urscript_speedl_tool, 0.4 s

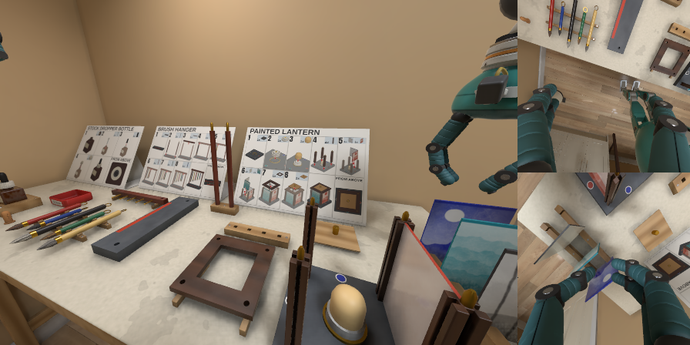R 319 84 248, -2 100 3, -52 -4 85, 22, tips 0 -20 145, 12 19 147, -12 19 146. L -394 -85 246, 0 100 -1, 100 0 -7, 126, tips 0 75 145, 12 -74 147, -12 -74 147. Base. Camera 291, 0 29 96, 100 0 0

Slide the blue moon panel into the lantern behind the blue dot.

speedl(in_tool([-0.096, -0.004, 0.014, -0.04, -0.10, 1.13]), a=5) # right
rq_move(210) # right
set_thumb([0.000, 0.000, 0.000]) # right
set_index([0.000, 0.000, 0.000]) # right
set_middle([0.000, 0.000, 0.000]) # right
speedl(in_tool([0.000, 0.000, 0.000, 0.00, 0.00, 0.00]), a=5) # left
rq_move(0) # left
set_thumb([0.000, 0.000, 0.000]) # left
set_index([0.000, 0.000, 0.000]) # left
set_middle([0.000, 0.000, 0.000]) # left
set_base([0.000, 0.000, 0.000])
